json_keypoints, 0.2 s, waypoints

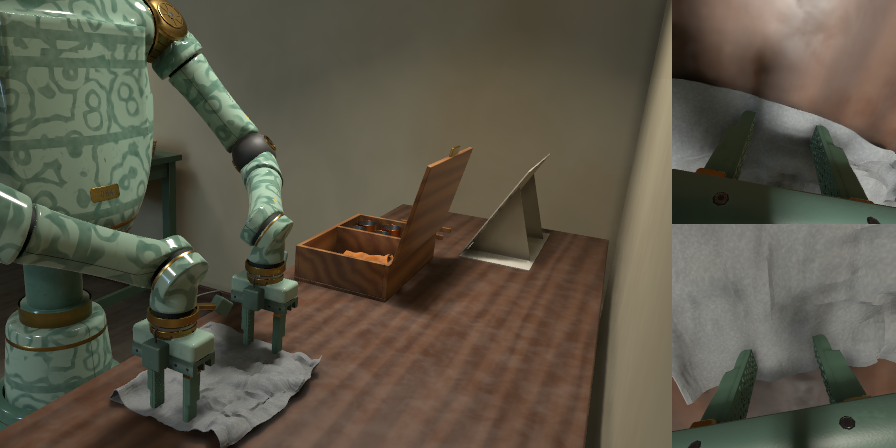R 394 -118 19, -1 -1 -100, 100 -2 -1, 50. L 393 114 18, 0 -1 -100, 100 1 0, 50. Base. Camera 903 -681 516, -41 87 -28, 89 45 7
{"right": {"points": [394.5, -117.0, 138.9, 358.4, -117.9, 19.2, 428.8, -119.0, 18.7]}, "left": {"points": [393.0, 115.6, 138.5, 427.9, 114.6, 18.5, 358.3, 114.1, 18.4]}, "base": [0.0, 0.0, 0.000]}

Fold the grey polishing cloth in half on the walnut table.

{"right": {"points": [395.0, -117.0, 138.7, 359.1, -117.7, 18.9, 429.5, -118.8, 18.6]}, "left": {"points": [392.8, 115.6, 138.4, 428.0, 114.6, 18.5, 358.3, 114.1, 18.3]}}
